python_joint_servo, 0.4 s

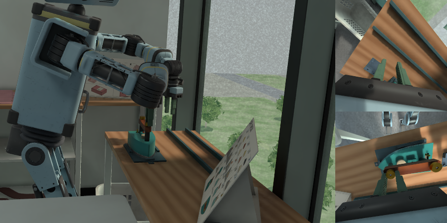R joints 81 30 -82 120 72 -96 78, 345 -89 950, 0 0 -100, -17 99 0, 23. L joints 98 41 -101 99 85 -77 -84, 471 209 934, 0 0 -100, 60 -80 0, 28. Torso joints 498. Base. Camera 160 -1873 1394, 14 97 -21, 99 -13 6
right.servo_j([1.414, 0.527, -1.437, 2.097, 1.263, -1.683, 1.361])
right.gripper.move(0.023)
left.servo_j([1.718, 0.715, -1.771, 1.725, 1.479, -1.338, -1.473])
left.gripper.move(0.028)
torso.move(0.498)
base.move(0.000, 0.000, 0.000)

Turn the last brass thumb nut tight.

right.servo_j([1.406, 0.529, -1.430, 2.099, 1.260, -1.687, 1.455])
right.gripper.move(0.014)
left.servo_j([1.717, 0.714, -1.772, 1.724, 1.478, -1.337, -1.473])
